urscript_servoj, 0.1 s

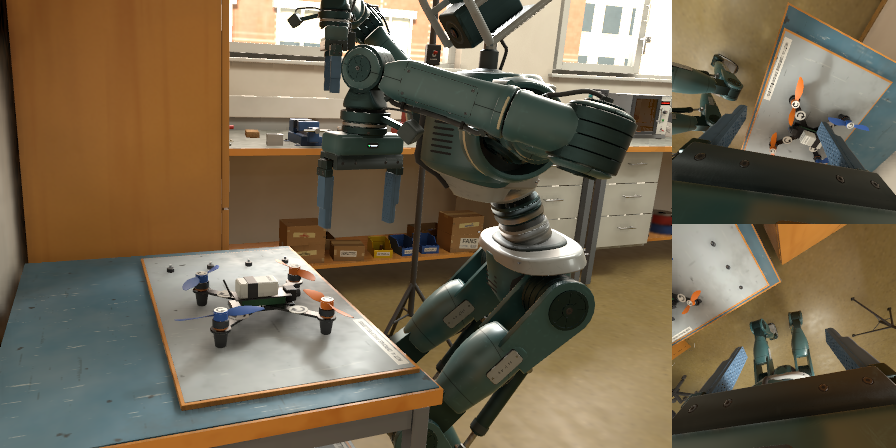R joints 139 32 -98 104 -46 98 -108, 338 -100 1101, 0 0 -100, 0 -100 0, 110. L joints 124 85 -108 119 -80 102 -32, 346 389 932, 2 0 -100, 91 41 2, 99. Torso joints 273. Base. Camera 488 1232 1138, -13 -96 -25, -99 12 5
servoj([2.4238, 0.5578, -1.7145, 1.8069, -0.7960, 1.7119, -1.8881]) # right
rq_move(0) # right
servoj([2.1661, 1.4869, -1.8783, 2.0719, -1.3999, 1.7823, -0.5565]) # left
rq_move(26) # left
set_torso([0.273])
set_base([0.000, 0.000, 0.0000])

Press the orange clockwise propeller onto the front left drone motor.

servoj([2.1718, 1.4831, -1.8699, 2.0730, -1.3871, 1.8021, -0.5490]) # left
rq_move(0) # left
set_base([0.000, 0.000, -0.0004])
